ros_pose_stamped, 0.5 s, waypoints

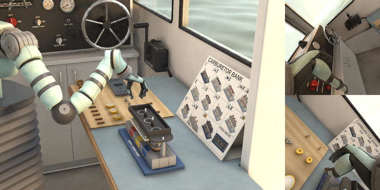R 372 -517 129, 2 0 -100, 84 -54 2, 26, tips 13 20 104, 18 57 105, 4 59 105. L 441 369 382, 0 0 -100, -100 0 0, 81, tips 13 10 103, 18 -89 104, 3 -89 105. Base. Camera -817 -1516 786, 72 58 -39, 63 -78 0
right_pose: {position: {x: 0.3719, y: -0.5168, z: 0.1293}, orientation: {x: 0.876, y: 0.482, z: 0.011, w: 0.003}}
right_gripper: {position: 0.0260}
right_thumb: {thumb_x: 0.0131, thumb_y: 0.0197, thumb_z: 0.1043}
right_index: {index_x: 0.0179, index_y: 0.0572, index_z: 0.1051}
right_middle: {middle_x: 0.0039, middle_y: 0.0594, middle_z: 0.1050}
left_pose: {position: {x: 0.4406, y: 0.3692, z: 0.3823}, orientation: {x: -0.707, y: 0.707, z: 0.000, w: 0.002}}
left_gripper: {position: 0.0806}
left_thumb: {thumb_x: 0.0127, thumb_y: 0.0103, thumb_z: 0.1033}
left_index: {index_x: 0.0178, index_y: -0.0890, index_z: 0.1043}
left_middle: {middle_x: 0.0035, middle_y: -0.0895, middle_z: 0.1053}
base: {forward: 0.0000, left: 0.0000, turn_left: 0.000}

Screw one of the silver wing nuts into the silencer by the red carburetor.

right_pose: {position: {x: 0.4651, y: -0.3932, z: 0.0493}, orientation: {x: 0.875, y: 0.484, z: 0.002, w: 0.002}}
right_gripper: {position: 0.0256}
right_thumb: {thumb_x: 0.0121, thumb_y: 0.0197, thumb_z: 0.1043}
right_index: {index_x: 0.0179, index_y: 0.0582, index_z: 0.1051}
right_middle: {middle_x: 0.0039, middle_y: 0.0584, middle_z: 0.1050}
left_pose: {position: {x: 0.4407, y: 0.3699, z: 0.3825}, orientation: {x: -0.707, y: 0.707, z: 0.000, w: 0.001}}
